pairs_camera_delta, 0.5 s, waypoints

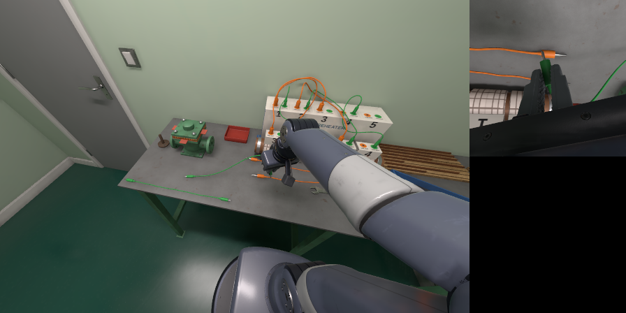R 130 46 559, -8 44 90, -97 19 -18, 11. Base. Head 12 48. Camera 1453, 0 -67 -74

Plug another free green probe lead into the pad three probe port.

position x=+49 y=-81 z=+24 rotation rx=+19.4 ry=+13.4 rz=+17.0 grip=-10 | base forward=+0 left=+0 turn_left=+0.0
